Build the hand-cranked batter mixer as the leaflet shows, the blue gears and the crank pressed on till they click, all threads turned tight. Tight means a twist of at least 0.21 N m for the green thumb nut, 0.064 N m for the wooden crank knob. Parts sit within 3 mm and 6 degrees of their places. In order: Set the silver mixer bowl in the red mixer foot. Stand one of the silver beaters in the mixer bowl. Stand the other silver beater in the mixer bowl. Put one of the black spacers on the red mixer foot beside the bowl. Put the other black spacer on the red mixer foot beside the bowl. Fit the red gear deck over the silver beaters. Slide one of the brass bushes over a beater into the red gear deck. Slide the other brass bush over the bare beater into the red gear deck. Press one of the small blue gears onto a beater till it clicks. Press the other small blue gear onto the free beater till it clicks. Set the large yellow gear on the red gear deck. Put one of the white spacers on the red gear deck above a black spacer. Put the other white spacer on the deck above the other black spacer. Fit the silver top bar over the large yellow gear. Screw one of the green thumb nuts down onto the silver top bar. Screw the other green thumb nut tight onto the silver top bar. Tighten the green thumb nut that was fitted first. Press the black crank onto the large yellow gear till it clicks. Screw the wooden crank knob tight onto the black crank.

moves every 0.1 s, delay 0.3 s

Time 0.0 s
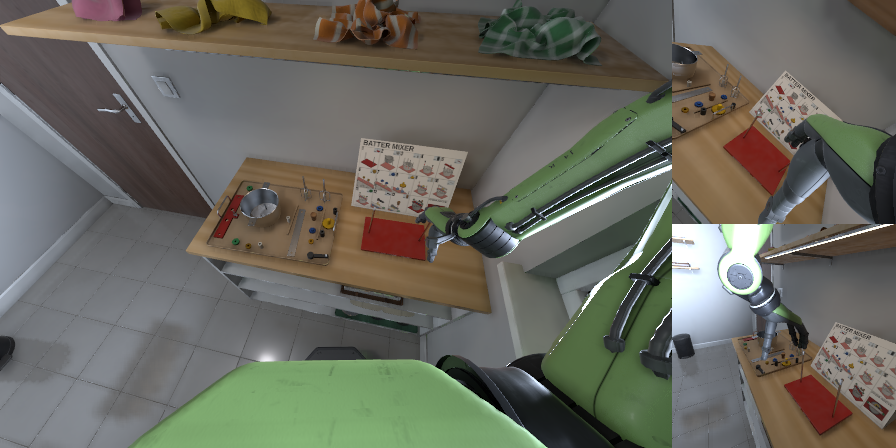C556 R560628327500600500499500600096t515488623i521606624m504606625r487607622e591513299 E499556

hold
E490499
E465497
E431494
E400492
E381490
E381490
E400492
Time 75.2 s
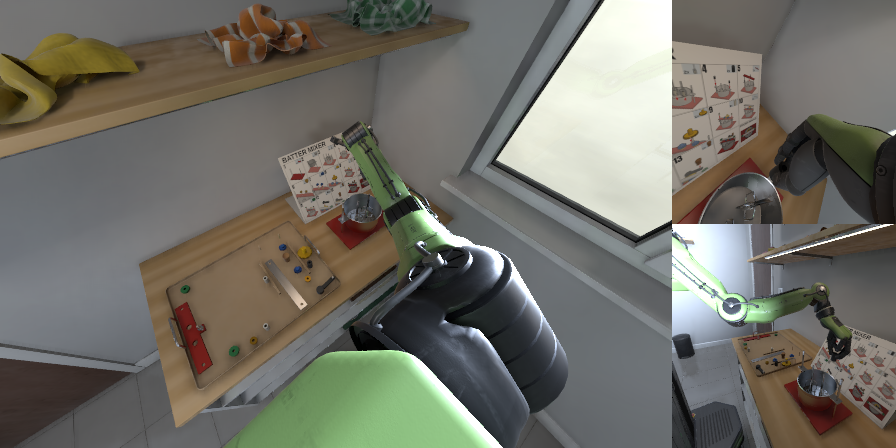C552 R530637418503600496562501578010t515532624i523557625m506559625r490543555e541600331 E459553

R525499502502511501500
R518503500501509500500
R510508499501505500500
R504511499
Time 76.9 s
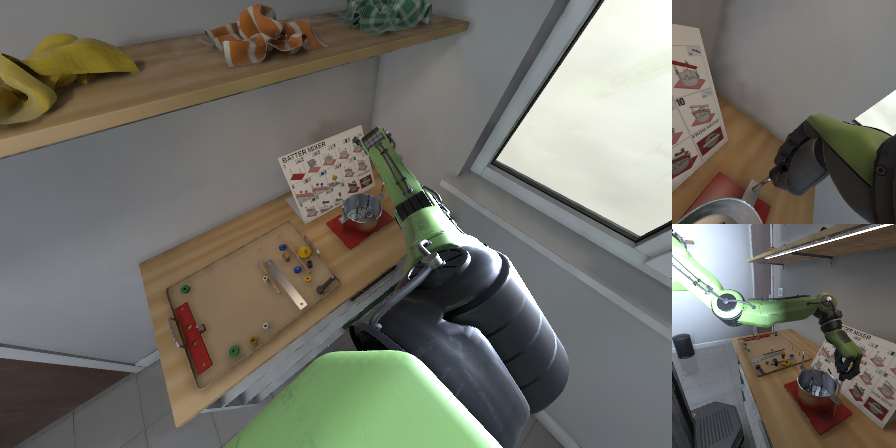C552 R548643421502600502577497564010t515532624i523557625m507559625r490543555e547597332 E459553

hold
R499512499500497500500
R499525499500495500500
R500535499500493500500
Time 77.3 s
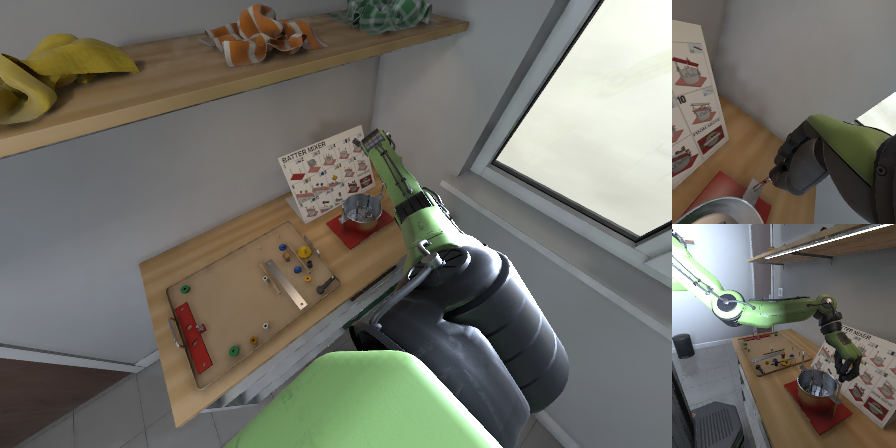C552 R548644421502600501576498564010t515532624i523557625m506559625r490543555e547597332 E459553

R499536500500491500500
R499533499500491500500
R499527499500492500500
R499520499501494500500
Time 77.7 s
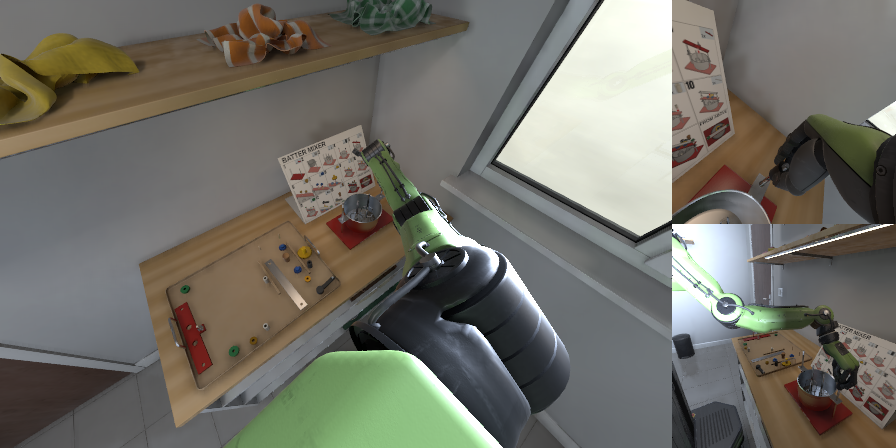C552 R548654421502600502571498570010t515532624i523557625m506559625r490543555e546600331 E459553

R499514499501496500500
R499507499500498500500
hold
hold
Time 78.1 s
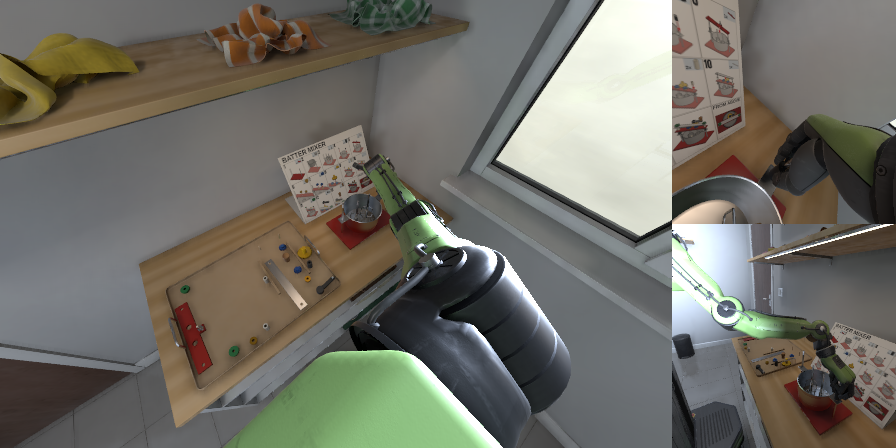C552 R548665421502600502564497577010t515532624i523557625m506559625r490543555e545602329 E459553

Rt500512497i499495498m499491496
Rt500504499i500498499m500497499
Rt500499500i500501500m500501500
Rt500498500i500502500m500502500
Rt500497500i499503500m500503500
Rt500496500i499504500m500504500
Rt500491500i500514500m500511500r500498504
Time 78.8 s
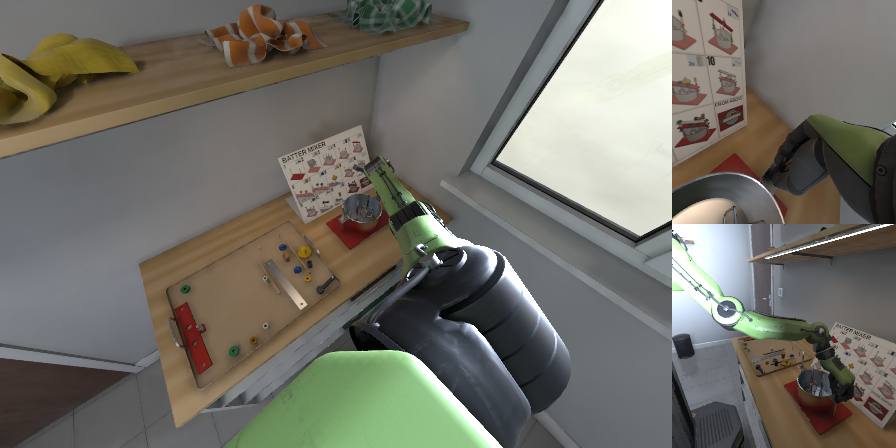C552 R548666421502600502563497578012t515532624i524558626m506560626r490543555e545602329 E459553

Rt500493500i500514499m500510499r500499505
R500493500500502500500i500508500m500506500r500499505
R500481500500505500500i500501500m500501500r500499506
R500467501500508500500r500499505
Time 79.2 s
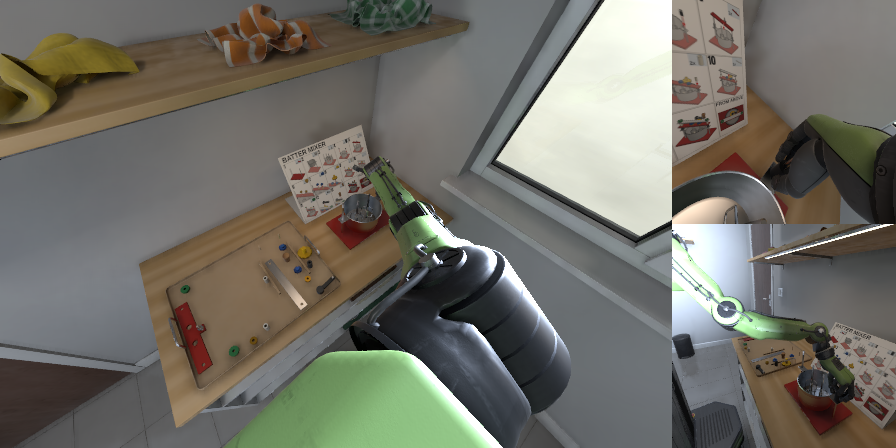C552 R547666421502600502563497578023t515527624i523564626m506566626r490543556e545602329 E459553

R500456501500511500500r500499504
R495450499500508499500
R487451496499500497500r500500501
R477459491498492495500t500499500i500501500m500501500r500500501
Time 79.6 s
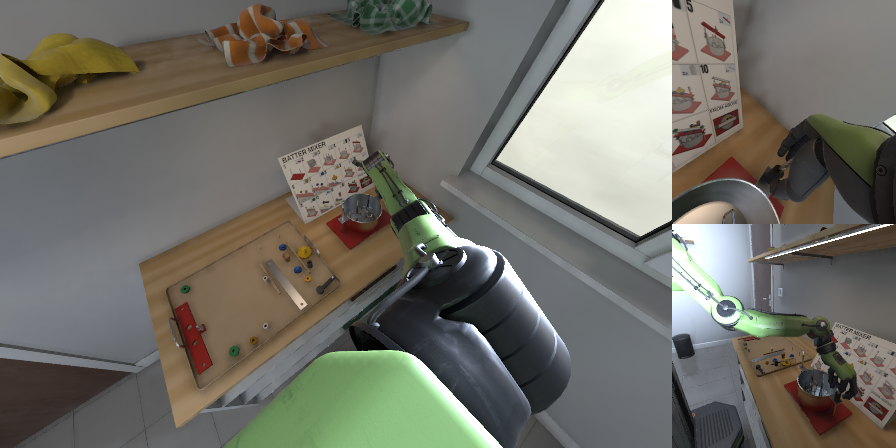C552 R547659421502600502568497574035t515522624i523572625m506572625r490541564e546601329 E459553

R469470486498486495500
R465481481498483495500
R463489479498482495500
R464493477498481496500
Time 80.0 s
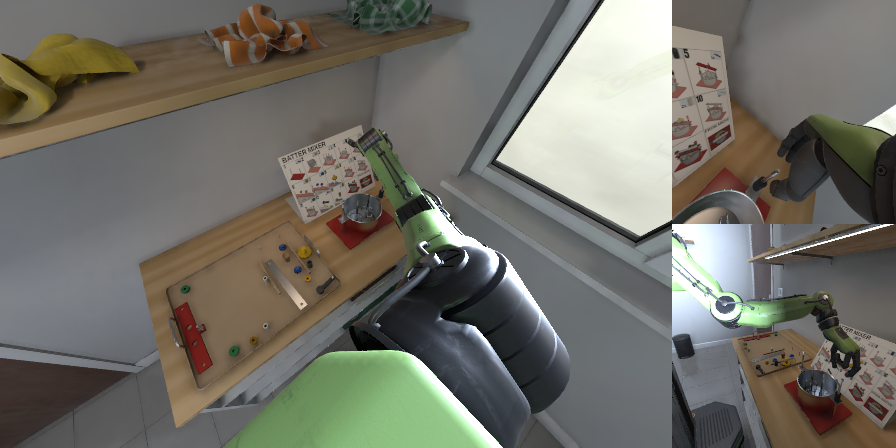C552 R543640420506600501569495572035t515522624i523572625m506572625r490540566e548599331 E459553

R464495476499481496500
R465497474500481497500
R466500473501482498500
R467502472502482499500
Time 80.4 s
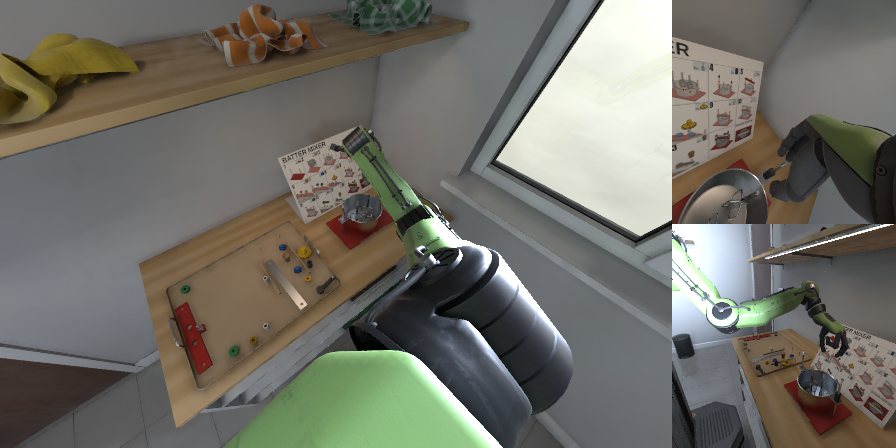C552 R529634411512599501548493587036t515521624i523573625m506573625r490540566e549604327 E459553

R467503472502481499500
R467504471502481500500
R467506469502481501500
R467508467502481501500
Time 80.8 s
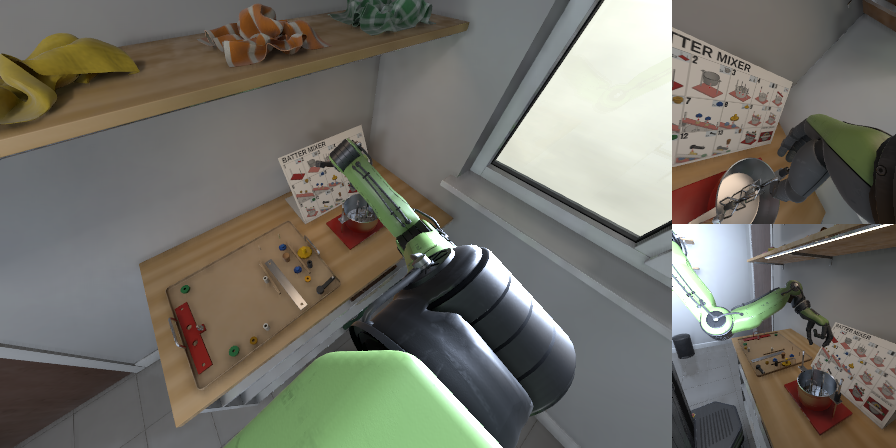C552 R516633401515599507524490597036t515521624i523573625m506573625r490540566e550610320 E459553

R467510465502481502500
R467513463502482503500
R467516462501483504500
R467520461500483504500
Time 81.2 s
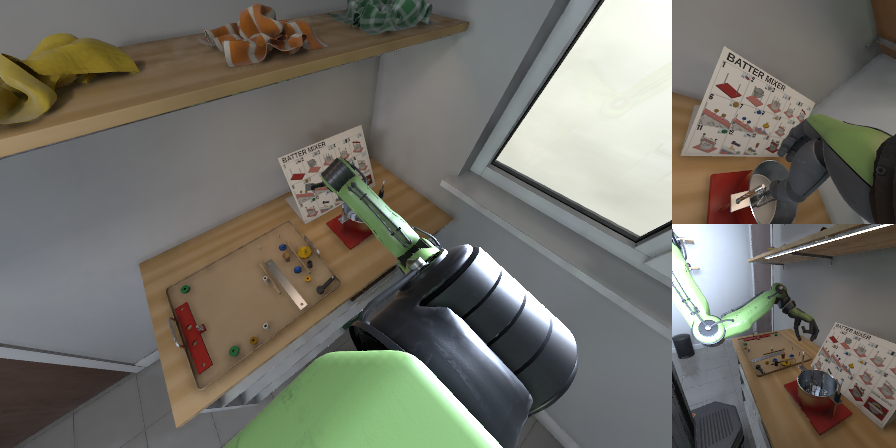C552 R503635388513598514497486599036t515521624i523573625m506573625r490540566e550617312 E459553

R468524461498485504500
R471528462497487504500
R473533464495489504500
R477538468494491502500
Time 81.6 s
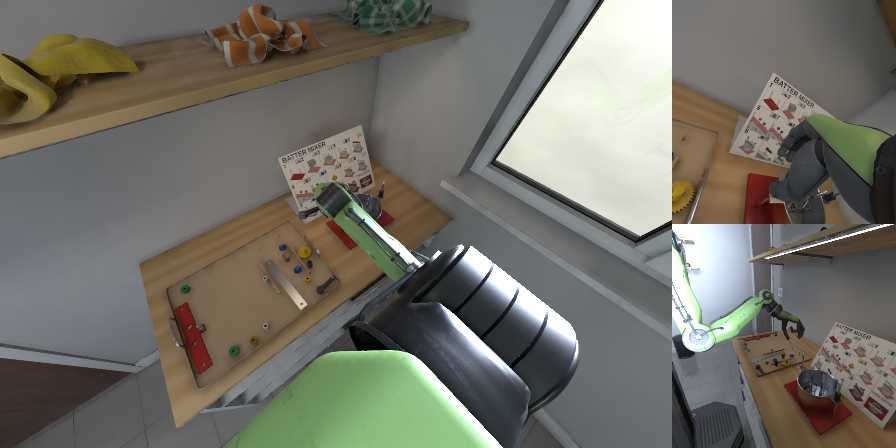C552 R490641374504598518473484595036t515521624i523573625m506573625r490540566e549625299 E459553

R482542474493494501500
R487544479493496499500
R491542484493497498500
R494537489494498498500
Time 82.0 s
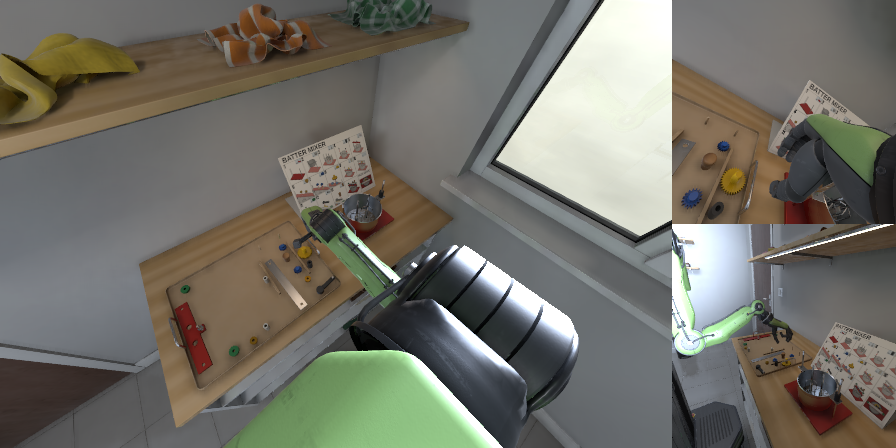C552 R479654359497599512459488590036t515521624i523573625m506573625r490540566e544631285 E459553

R497532493496498498500
R499527496497499499500
R500521498499499499500
R500514499
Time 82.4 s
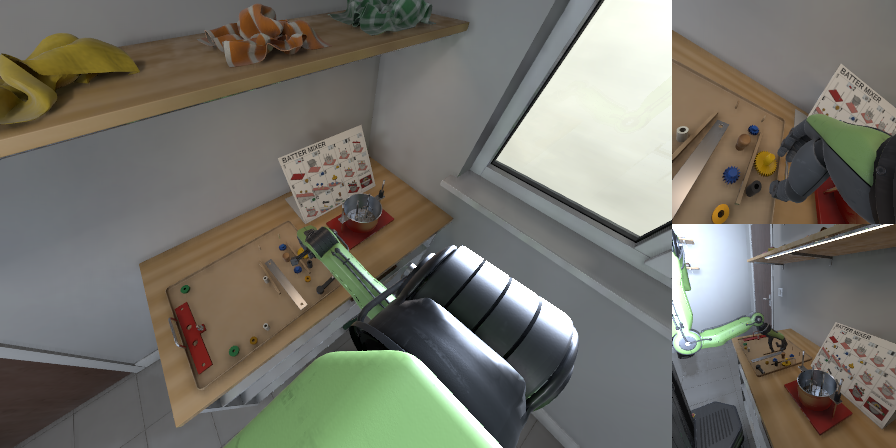C552 R475671352499600503454497589036t515521624i523573625m506573625r490540566e539633278 E459553

hold
R500501500500500500500
hold
hold
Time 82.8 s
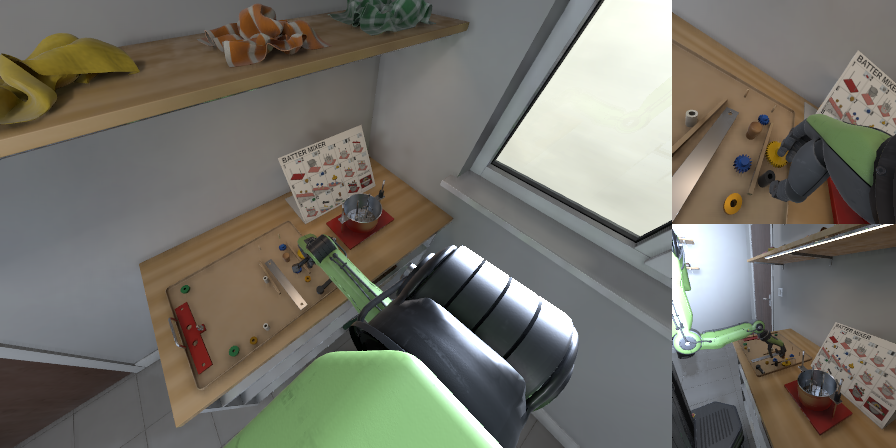C552 R475680351500600500453500588036t515521624i523573625m506573625r490540566e538634276 E459553

hold
R499508501
R499517501
R500521500
R500518500500499500500
R500514500
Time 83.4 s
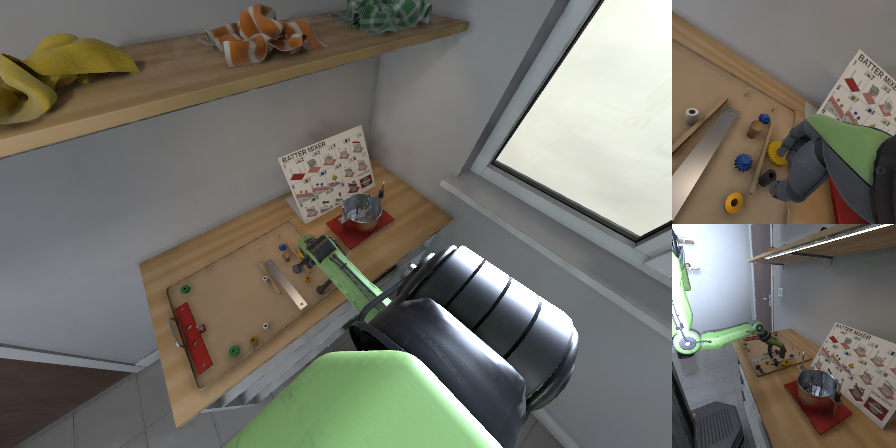C552 R475681351500600500453500588036t515521624i523573625m506573625r490540566e538634276 E459553

R500511500
R500506500
hold
hold
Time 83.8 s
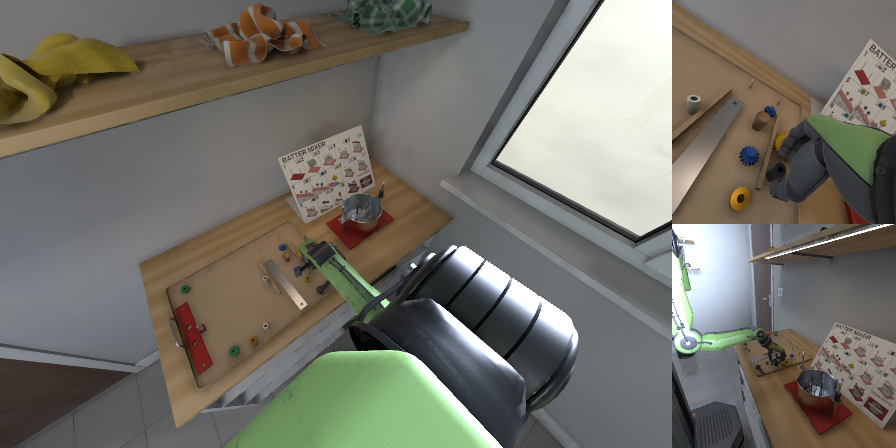C552 R475689351500600500452500588036t515521624i523573625m506573625r490540566e537634276 E459553

Rt500504500i500496500m500496500
Rt500505500i500495500m500495500
Rt500505500i500495500m500495500
Rt500504500i500495500m500495500
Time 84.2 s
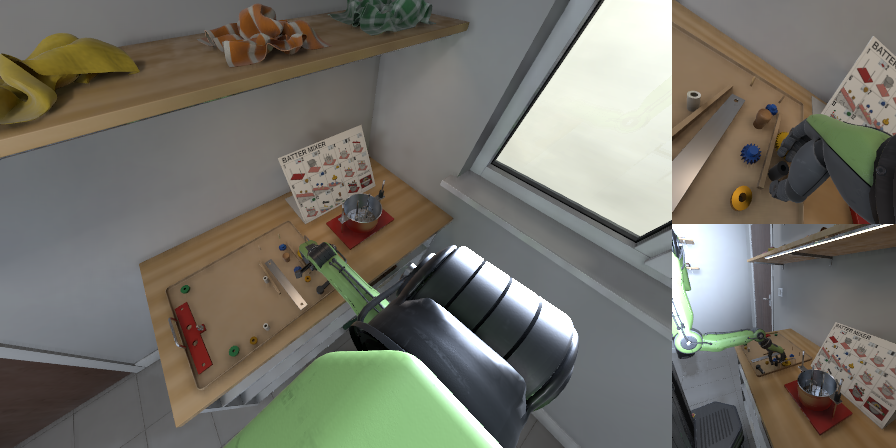C552 R475690351500600500452500588036t515521624i523573625m506573625r490540566e536634276 E459553

Rt500504500i500495500m500495500
Rt500504500i500495500m500495500
Rt500504500i500494500m500495500
Rt500504500i500494500m500495500
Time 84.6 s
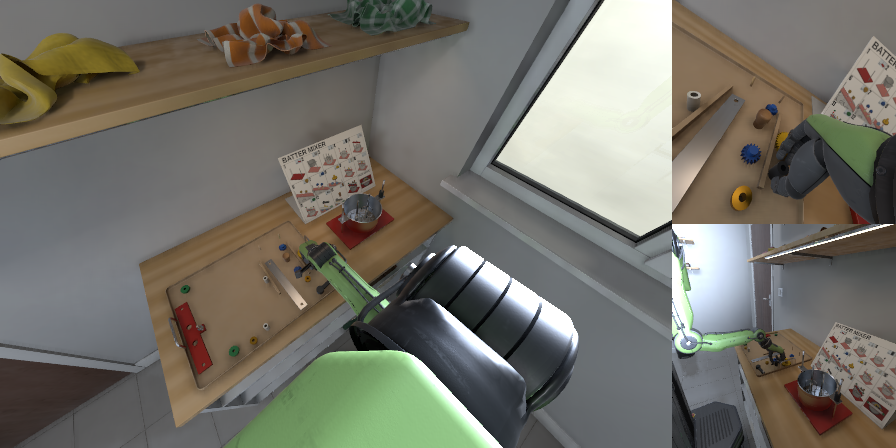C552 R475690351500600500452500588024t515527624i523566626m506566625r490540566e536634276 E459553

Rt500504500i500494500m500495500
Rt500499500i500499500m500495500
Rt500502499i500497499m500499499
Rt501509497i499495498m500497498r500500499
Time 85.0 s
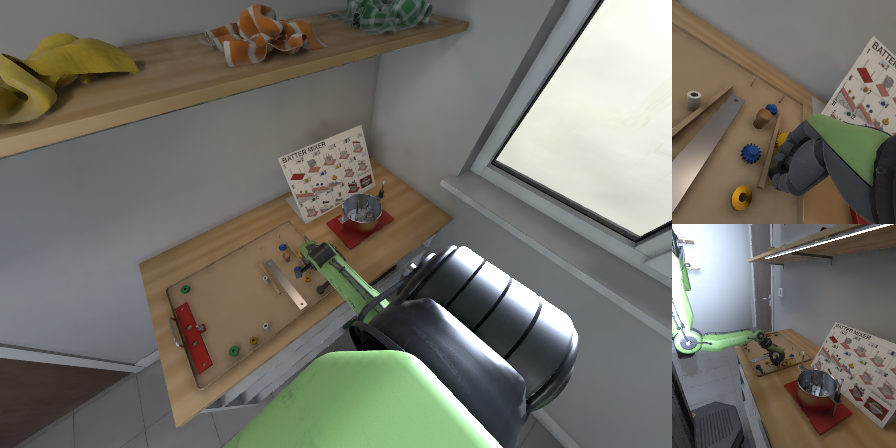C552 R475690351500600500452500588014t515530625i524560626m506560626r490540566e536634276 E459553

Rt501517495i499492497m500496497r500500497
Rt501515496i499493498m500495498
Rr500500497
Ri498492498r500500497
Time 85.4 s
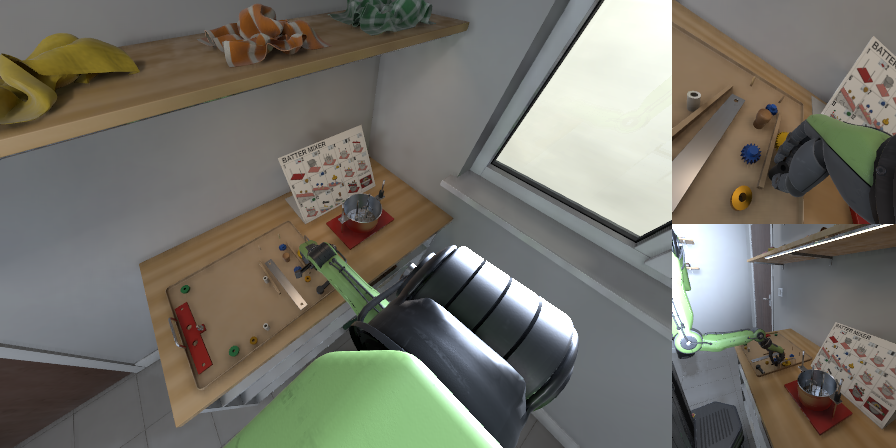C552 R475690351500600500452500588012t515531624i524559626m506558625r490540566e536634276 E459553

Ri498492497m500494497
Ri498491497r500500497
Rt501514496
R500498500r500501497
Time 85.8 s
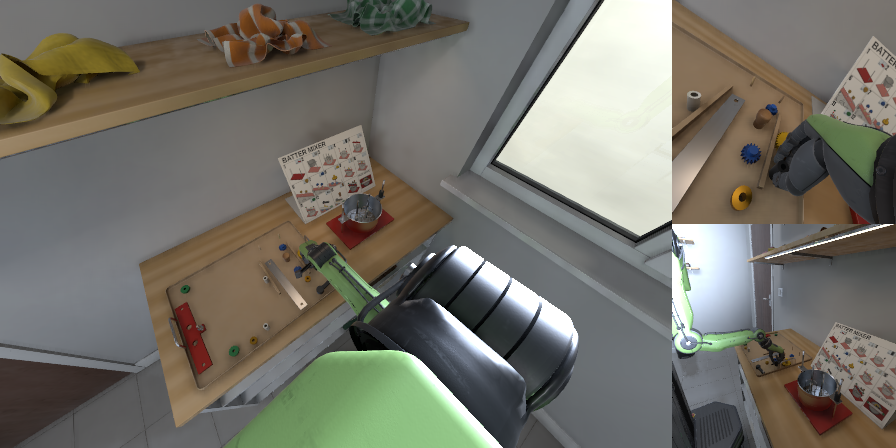C552 R475690351500600500452500588011t515532624i524559626m506559625r490540562e536634276 E459553

R500487502500501500500r500501497
R501474504501502501500t502515496
R504461510501505501500t502516495m499494497r500501498
R508456515501507500500i498491497m499493497
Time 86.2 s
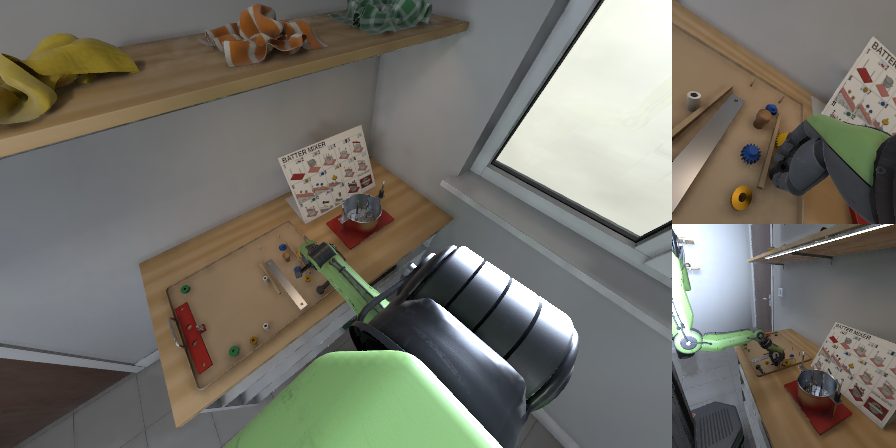C552 R475690351500600500452500588011t515532624i524558626m507558625r490541558e536634276 E459553

R511453521501510500500t502517494i498490496r500502499
R514455524501511500500
R517457527501513499500
R519459529501515499500
